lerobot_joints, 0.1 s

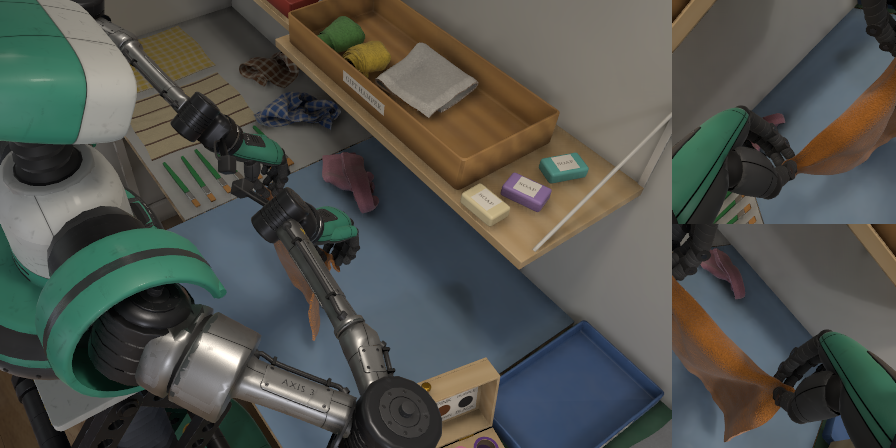R joints 65 54 -78 141 37 -83 70, 353 -76 239, 1 -1 -100, 97 26 0, 2, tips 14 42 123, 21 58 125, 4 60 126, -13 53 122, -28 55 110. L joints 90 61 -102 144 42 -73 80, 351 110 236, -1 0 -100, -98 18 1, 0, tips 18 -43 122, 20 -59 125, 4 -57 124, -12 -54 122, -27 -56 109. Torso joints 349. Base. Camera -26 -653 1092, 38 55 -75, 83 -56 1
{"right_j1.pos": 65.0, "right_j2.pos": 53.7, "right_j3.pos": -77.6, "right_j4.pos": 141.3, "right_j5.pos": 37.4, "right_j6.pos": -83.5, "right_j7.pos": 69.8, "right_grip.pos": 2, "right_thumb_x.pos": 14.0, "right_thumb_y.pos": 41.9, "right_thumb_z.pos": 122.5, "right_index_x.pos": 20.7, "right_index_y.pos": 58.2, "right_index_z.pos": 125.2, "right_middle_x.pos": 4.1, "right_middle_y.pos": 59.8, "right_middle_z.pos": 125.7, "right_ring_x.pos": -12.8, "right_ring_y.pos": 53.0, "right_ring_z.pos": 121.9, "right_little_x.pos": -27.6, "right_little_y.pos": 55.1, "right_little_z.pos": 109.6, "left_j1.pos": 90.5, "left_j2.pos": 61.4, "left_j3.pos": -102.5, "left_j4.pos": 143.6, "left_j5.pos": 42.1, "left_j6.pos": -73.3, "left_j7.pos": 80.5, "left_grip.pos": 0, "left_thumb_x.pos": 17.6, "left_thumb_y.pos": -43.2, "left_thumb_z.pos": 122.1, "left_index_x.pos": 20.3, "left_index_y.pos": -58.7, "left_index_z.pos": 125.0, "left_middle_x.pos": 4.3, "left_middle_y.pos": -57.2, "left_middle_z.pos": 124.4, "left_ring_x.pos": -12.2, "left_ring_y.pos": -54.0, "left_ring_z.pos": 122.0, "left_little_x.pos": -27.1, "left_little_y.pos": -55.9, "left_little_z.pos": 108.8, "t1.pos": 348.7, "forward.pos": 0.0, "left.pos": 0.0, "turn_left.pos": 0.0}

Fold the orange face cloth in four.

{"right_j1.pos": 65.1, "right_j2.pos": 53.9, "right_j3.pos": -77.3, "right_j4.pos": 141.4, "right_j5.pos": 38.0, "right_j6.pos": -83.5, "right_j7.pos": 69.9, "right_grip.pos": 0, "right_thumb_x.pos": 17.1, "right_thumb_y.pos": 53.1, "right_thumb_z.pos": 118.4, "right_index_x.pos": 20.4, "right_index_y.pos": 50.2, "right_index_z.pos": 122.5, "right_middle_x.pos": 4.7, "right_middle_y.pos": 54.2, "right_middle_z.pos": 123.6, "right_ring_x.pos": -12.8, "right_ring_y.pos": 52.9, "right_ring_z.pos": 121.9, "right_little_x.pos": -27.7, "right_little_y.pos": 55.8, "right_little_z.pos": 109.6, "left_j1.pos": 90.7, "left_j2.pos": 62.0, "left_j3.pos": -102.3, "left_j4.pos": 143.7, "left_j5.pos": 42.6, "left_j6.pos": -73.0, "left_j7.pos": 79.9, "left_grip.pos": 0, "left_thumb_x.pos": 17.0, "left_thumb_y.pos": -52.5, "left_thumb_z.pos": 118.3, "left_index_x.pos": 20.6, "left_index_y.pos": -50.7, "left_index_z.pos": 122.8, "left_middle_x.pos": 4.3, "left_middle_y.pos": -56.0, "left_middle_z.pos": 123.3, "left_ring_x.pos": -12.2, "left_ring_y.pos": -53.9, "left_ring_z.pos": 122.0, "left_little_x.pos": -27.0, "left_little_y.pos": -55.8, "left_little_z.pos": 108.9, "t1.pos": 348.7, "forward.pos": 0.0, "left.pos": 0.0, "turn_left.pos": 0.0}
